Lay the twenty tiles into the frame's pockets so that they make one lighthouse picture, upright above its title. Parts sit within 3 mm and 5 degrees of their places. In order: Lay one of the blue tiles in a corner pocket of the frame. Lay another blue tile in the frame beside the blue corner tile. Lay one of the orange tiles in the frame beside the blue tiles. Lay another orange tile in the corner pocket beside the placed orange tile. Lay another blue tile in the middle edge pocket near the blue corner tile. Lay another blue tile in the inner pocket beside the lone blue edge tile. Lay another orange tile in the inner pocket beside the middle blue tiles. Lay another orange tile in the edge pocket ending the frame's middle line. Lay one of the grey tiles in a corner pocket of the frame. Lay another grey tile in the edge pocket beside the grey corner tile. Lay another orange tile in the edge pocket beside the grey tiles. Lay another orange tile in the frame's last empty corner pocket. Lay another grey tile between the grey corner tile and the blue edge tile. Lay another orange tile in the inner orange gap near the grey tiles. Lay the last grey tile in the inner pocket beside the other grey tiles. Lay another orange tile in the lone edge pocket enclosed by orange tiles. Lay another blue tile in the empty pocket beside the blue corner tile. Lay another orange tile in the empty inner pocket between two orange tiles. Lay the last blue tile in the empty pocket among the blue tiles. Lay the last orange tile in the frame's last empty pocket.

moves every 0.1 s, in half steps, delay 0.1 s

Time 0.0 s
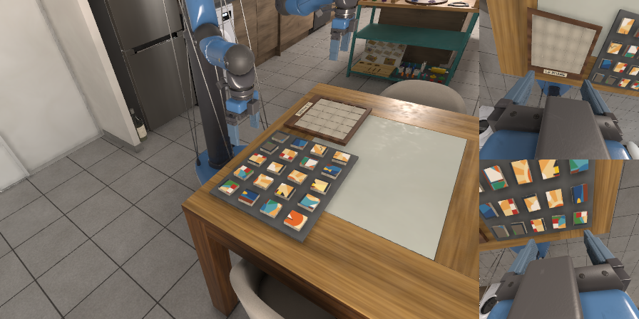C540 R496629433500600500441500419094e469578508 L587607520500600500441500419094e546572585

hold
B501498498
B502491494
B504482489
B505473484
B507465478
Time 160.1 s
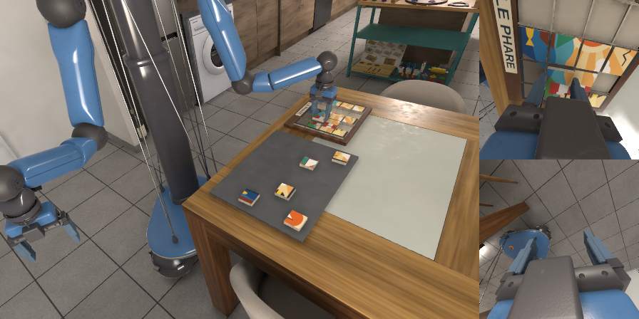C540 R371655358500600500413500451094e377622434 L575667513500600500580500440049e497625518

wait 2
L498506500
L498512502
L498512502
L500510500
L500508500
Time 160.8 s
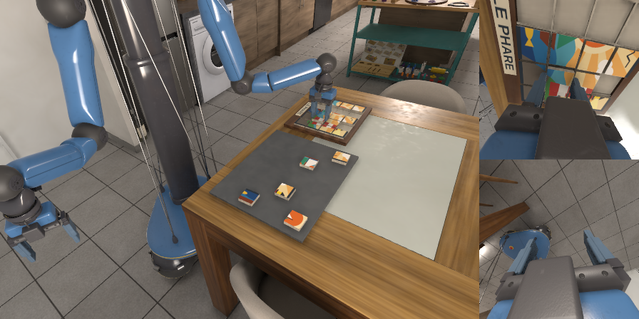C540 R371655358500600500413500451094e377622434 L574669513500600500580500440049e496625518

L500504500
L500502500
hold
hold
L500500500498500500510
L500500500498500500507
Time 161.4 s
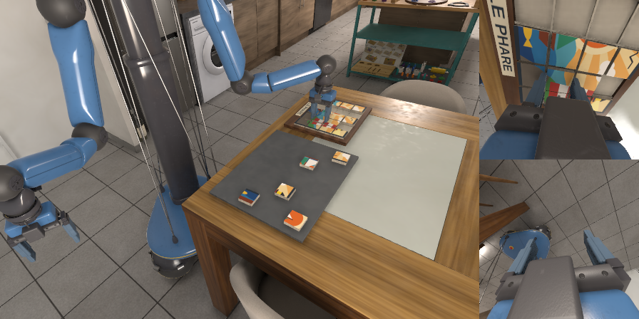C540 R371655358500600500413500451094e377622434 L574671513500600500580500440049e496625518

L500500500500500500500
hold
hold
hold
hold
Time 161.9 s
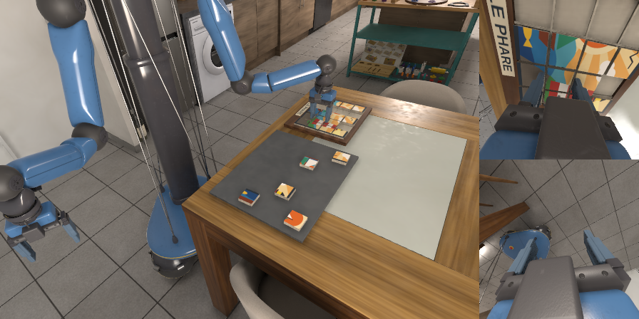C540 R371655358500600500413500451094e377622434 L574671513500600500580500440056e496625518

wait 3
L498492496500502500510
L494482490500506500500
L485474471500512500500
L474472449500522500500
L461480424500534500500
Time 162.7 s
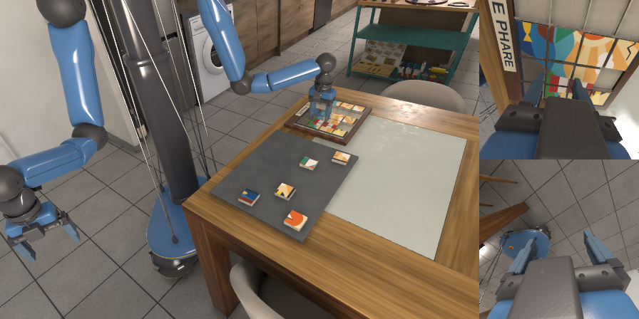C540 R371655358500600500413500451094e377622434 L573667509500600500577500436056e495625517

L452490404500542500500
L447496394500546502500
L445498389500550502500
L447500388498550500500
L445500385498550500500
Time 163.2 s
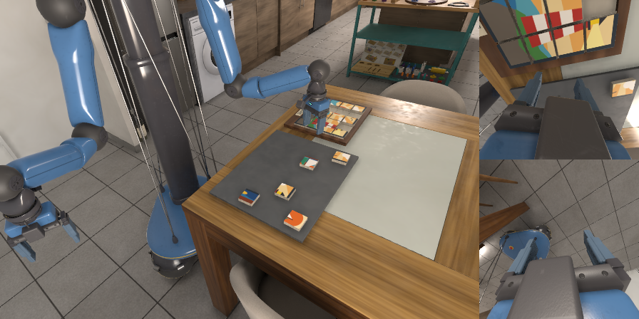C540 R371655358500600500413500451094e377622434 L560664483500600501545501411066e489626513

L445500385498550502500
L445500385498550502500
L445500387498550500500
L445500387500550500500
L447500386500550500500
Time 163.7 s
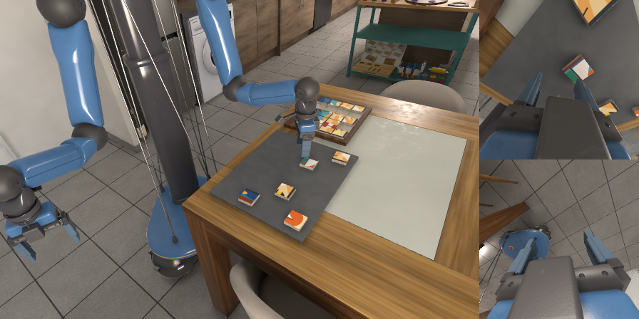C540 R371655358500600500413500451094e377622434 L544664452500600500499500400066e488626505

L447500386498550502500
L447502390498548502500
L450504398498544500500
L460508416498536500500
L471512437498528500500
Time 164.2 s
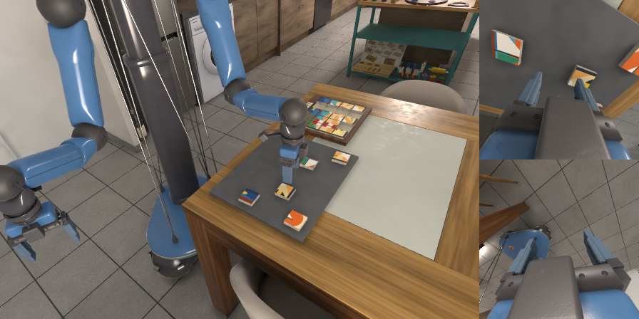C540 R371655358500600500413500451094e377622434 L530665422500600501454501411066e491621490

L484510463498516502500
L493506484500508502500
L498504494
hold
hold
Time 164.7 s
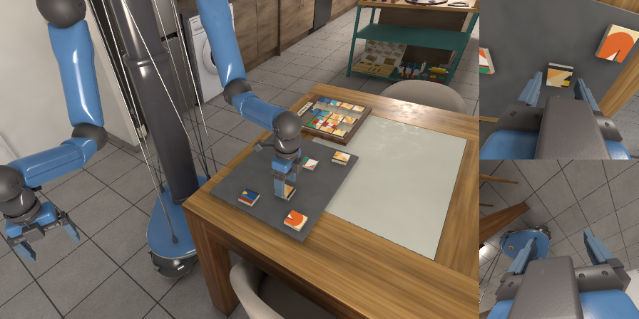C540 R371655358500600500413500451094e377622434 L525668412500600501442500419066e491619483

hold
hold
L500506500
L500514500
L500516500
L500514500
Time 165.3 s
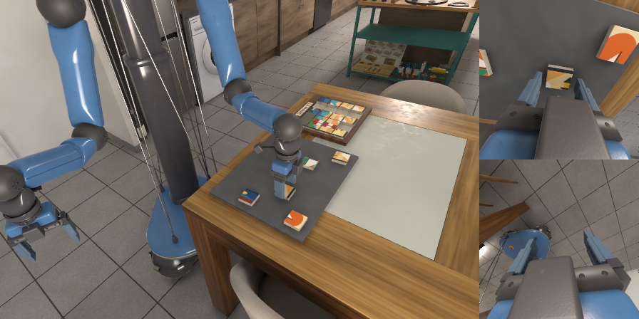C540 R371655358500600500413500451094e377622434 L525670412500600500442500419066e491619483

L500510500
hold
L500502502
hold
L500500500
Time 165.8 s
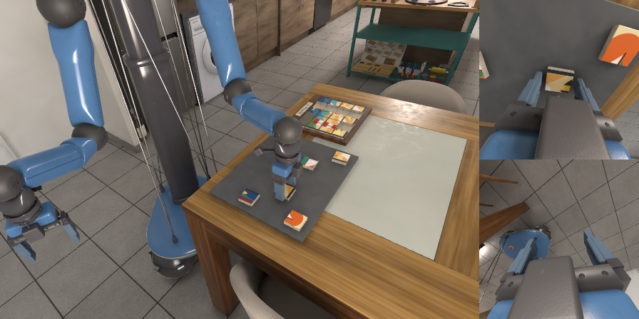C540 R371655358500600500413500451094e377622434 L525672412500600500442500419066e491619484

hold
L500498500498498500480
hold
L500500500500500500500
hold
hold
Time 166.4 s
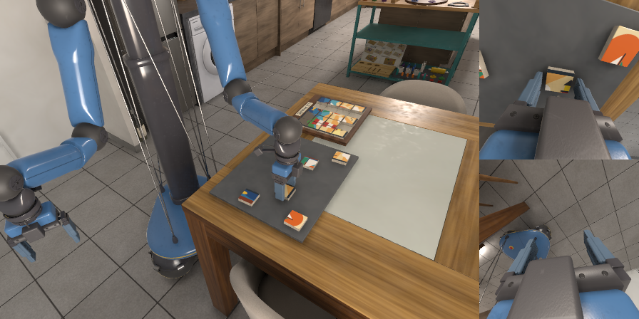C540 R371655358500600500413500451094e377622434 L525672412500600500442500418058e491619484

hold
L500498502
L502490504500500500496
L508480510
L521470525
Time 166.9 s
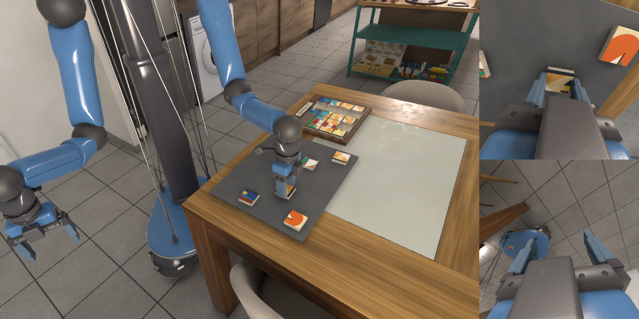C540 R371655358500600500413500451094e377622434 L526670412500600500442500418050e491619484

L536466544
L553476564
L568488581500502500500
L576496589
L578498592
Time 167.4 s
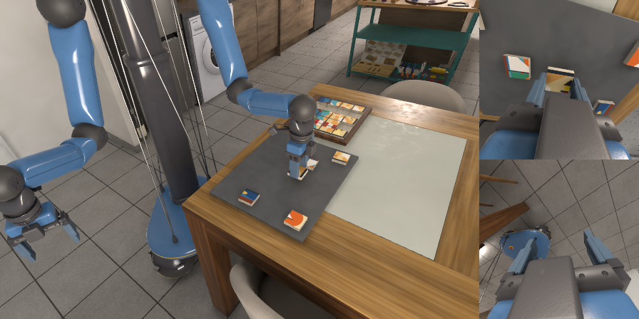C540 R371655358500600500413500451094e377622434 L540664429499600499442499419050e493621491

L580500594502500498500
L580500594
L578500596
L578500594502502498500
L580500594
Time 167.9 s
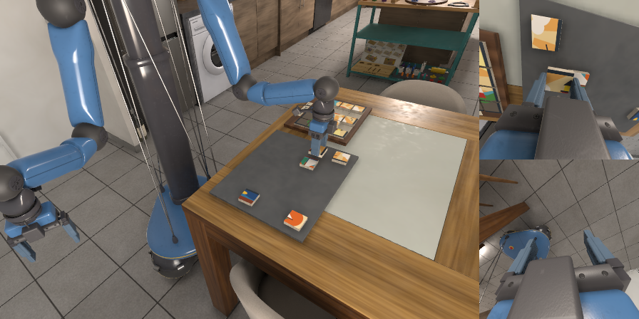C540 R371655358500600500413500451094e377622434 L561664455500600499441499419050e498623501

L582500594
L580498594500500500500
L580498594500502500500
L578502592
L572506585
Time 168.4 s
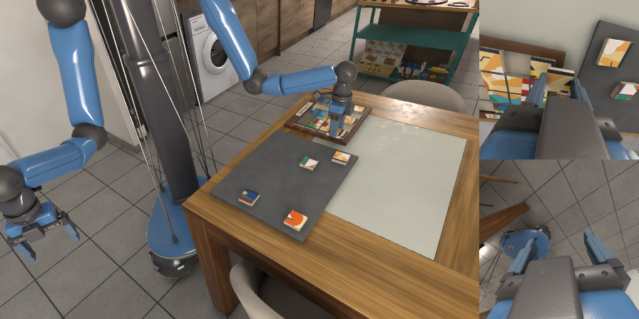C540 R371655358500600500413500451094e377622434 L584664481499600499440499420050e508620507

L559508569
L544508550
L527508529
L513506513
hold
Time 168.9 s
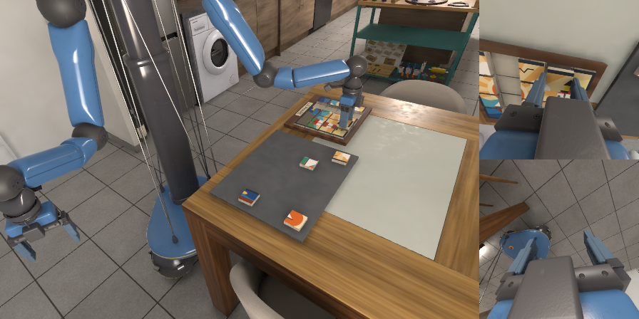C540 R371655358500600500413500451094e377622434 L596667496500600499440499420050e518616511

hold
L500498500
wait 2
L500506502
L500512502
L500512500
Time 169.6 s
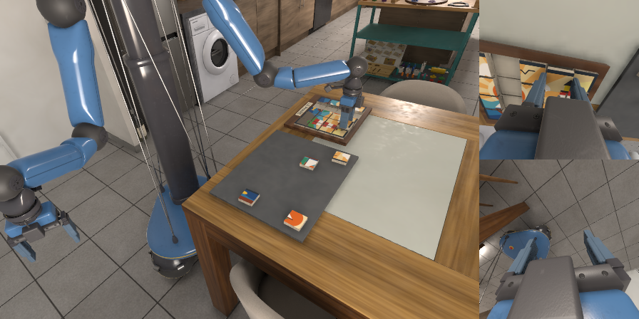C540 R371655358500600500413500451094e377622434 L596668496500600500440500420050e518616511

L500510500
L500508500
L500506500
hold
hold
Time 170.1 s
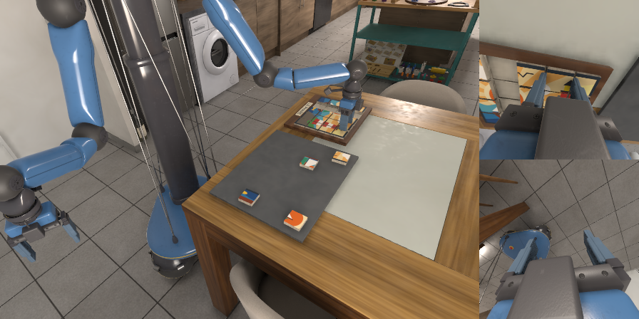C540 R371655358500600500413500451094e377622434 L596671496500600500440500420050e518616511

L498500500500500500510
L498500500500500500507
hold
hold
L500500502
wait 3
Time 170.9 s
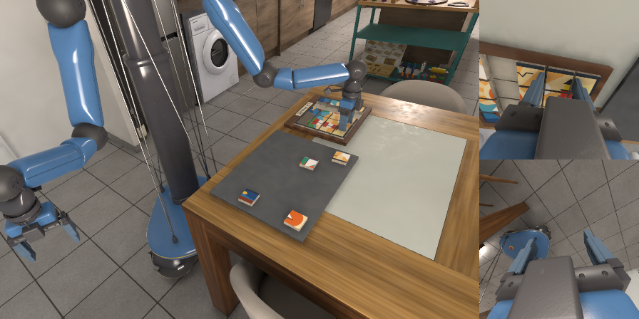C540 R371655358500600500413500451094e377622434 L596671496500600500440500420056e518616511

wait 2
L496492498500500500510
L490482492
L477474479
L460470464
L440478445
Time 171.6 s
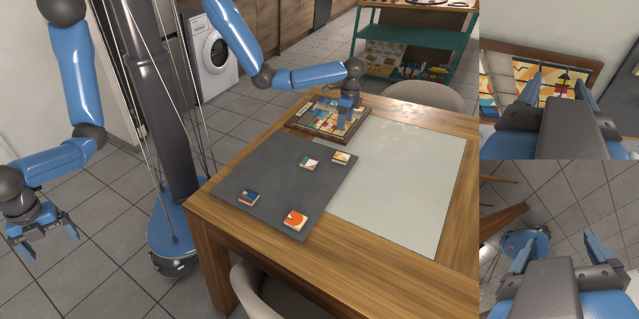C540 R371655358500600500413500451094e377622434 L592666493500600500440500420066e516617511

L423490433
L413498426500498500500
L411500422
L411500422
L409500422500498502500
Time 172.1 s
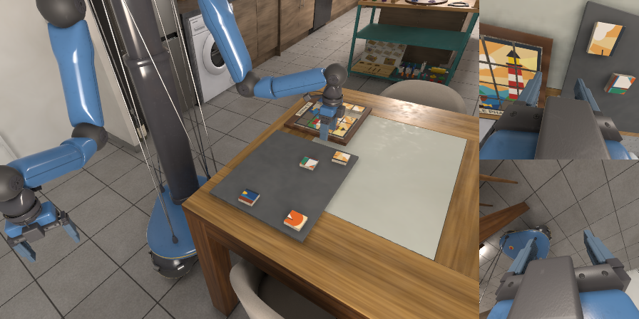C540 R371655358500600500413500451094e377622434 L570664473501600500441501419066e501623507

L409500422
L409500420
L409502420
L411502422498498502500
L411500420
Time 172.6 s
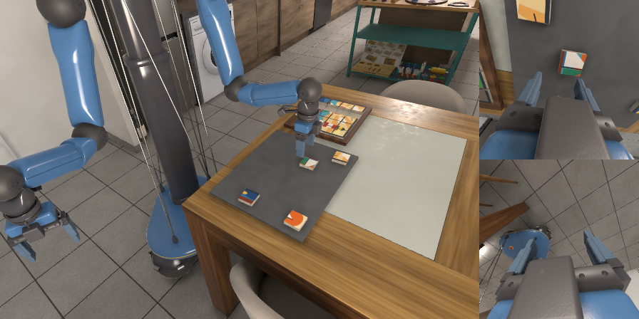C540 R371655358500600500413500451094e377622434 L545664451500600501442501419066e490625505

L409500420
L409500420500498500500
L409500420
L409500420
L411500420498498502500
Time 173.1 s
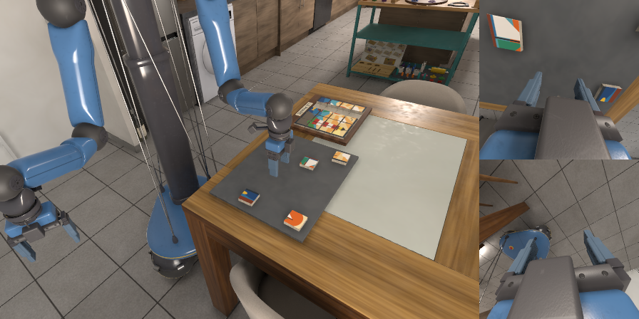C540 R371655358500600500413500451094e377622434 L520664429501600501443501418066e485625499

L415502422
L419506426
L435510439
L452512456
L471510475
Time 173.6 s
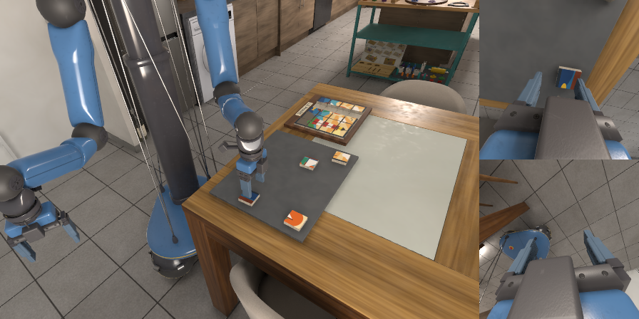C540 R371655358500600500413500451094e377622434 L499666411501600500444501417066e481622488

L487506487
L494504496
hold
L500500500
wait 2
L500508500
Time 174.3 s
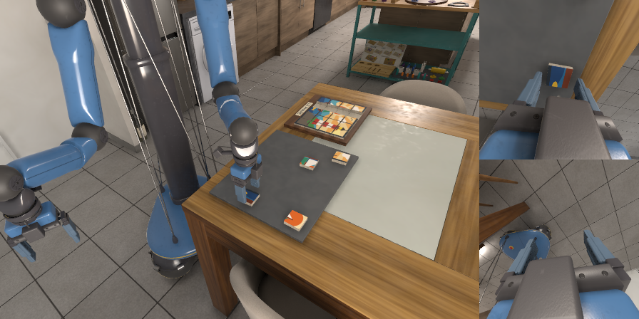C540 R371655358500600500413500451094e377622434 L496668408500600500444500417066e480621486

L498516502
L498518502
L500514500500498500500
L500510500
L500506500
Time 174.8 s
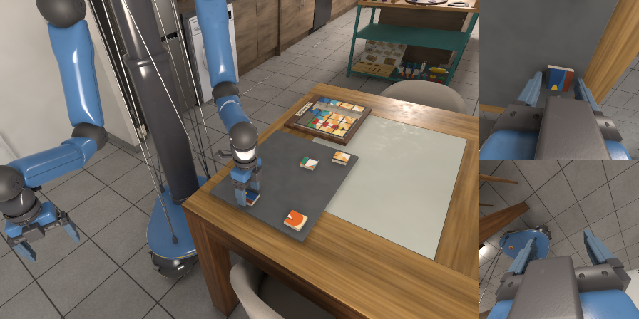C540 R371655358500600500413500451094e377622434 L496671408500600500444500417066e480621486

hold
hold
hold
L500500500500500500480
hold
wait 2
